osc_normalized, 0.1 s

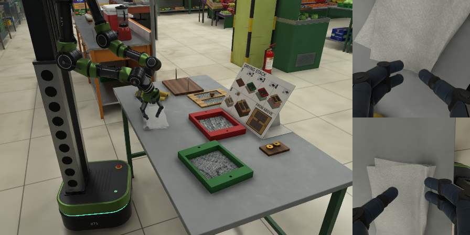R 423 -276 68, -3 -1 -100, -98 -21 3, 39, tips 0 -29 146, 12 28 147, -12 28 146. L 397 -47 49, 3 2 -100, -90 -43 -4, 22, tips 0 20 145, 12 -20 146, -12 -18 146. Base. Camera 417 -1609 746, 9 88 -46, 99 -11 -1

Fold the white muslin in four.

[0.000, 0.001, 0.007, 0.000, 0.000, 0.000, 0.38, 0.000, 0.000, 0.000, 0.000, 0.000, 0.000, 0.000, 0.000, 0.000, 0.051, 0.027, 0.000, 0.000, 0.002, 0.111, 0.75, 0.000, -0.014, -0.005, 0.000, 0.010, -0.003, 0.000, 0.009, -0.005, 0.000, 0.000, 0.000]
